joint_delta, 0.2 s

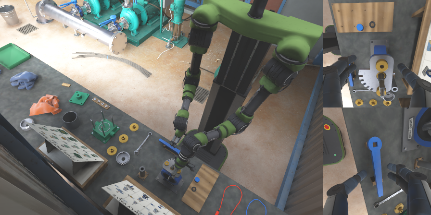R joints -22 -12 99 6 -103 20, 386 -109 888, 40 2 -92, 92 3 40, 45, tips 0 -32 146, 12 31 146, -12 31 146. L joints -22 14 92 -13 -69 -161, 580 41 1025, -1 1 -100, 100 -6 -1, 93, tips 0 56 146, 12 -54 147, -12 -55 147. Torso joints 805. Base. Camera 1039 209 2207, -51 -35 -79, -61 79 3

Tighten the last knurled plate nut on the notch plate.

R500500500500500500501t500500500i500501500m500500500 L492488515477496536502t500501500i500499500m500499500 B500500500
